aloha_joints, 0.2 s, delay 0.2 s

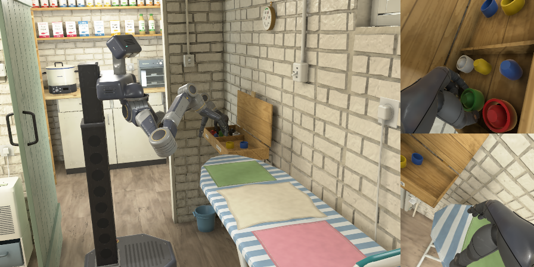R joints 70 76 -60 123 66 -96 41, 423 -265 177, 0 0 -100, 100 0 0, 96, tips 15 -12 123, 21 106 124, 4 106 125, -13 107 122, -28 104 102. L joints 36 53 -36 66 47 -76 -43, 637 292 28, 11 14 -98, -77 64 0, 31, tips 15 -15 124, 15 -77 125, 7 -45 63, -10 -43 56, -22 -42 51. Torso joints 498. Base. Camera -19 -1925 651, 22 94 -26, 97 -23 -3
[0.630, 0.926, -0.635, 1.158, 0.827, -1.329, -0.752, 0.32, 0.015, -0.015, 0.124, 0.015, -0.077, 0.125, 0.007, -0.045, 0.063, -0.010, -0.043, 0.056, -0.022, -0.042, 0.051, 1.229, 1.326, -1.052, 2.152, 1.159, -1.674, 0.713, 1.00, 0.015, -0.012, 0.123, 0.021, 0.106, 0.124, 0.004, 0.106, 0.125, -0.013, 0.107, 0.122, -0.028, 0.104, 0.102, 0.498, 0.000, 0.000, 0.000]

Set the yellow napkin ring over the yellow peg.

[0.627, 0.954, -0.622, 1.168, 0.839, -1.361, -0.735, 0.34, 0.015, -0.014, 0.124, 0.015, -0.079, 0.125, 0.007, -0.045, 0.069, -0.010, -0.042, 0.061, -0.022, -0.041, 0.055, 1.229, 1.326, -1.052, 2.152, 1.159, -1.674, 0.713, 1.00, 0.015, -0.012, 0.123, 0.021, 0.106, 0.124, 0.004, 0.106, 0.125, -0.013, 0.107, 0.122, -0.028, 0.104, 0.102, 0.498, 0.000, 0.000, 0.000]
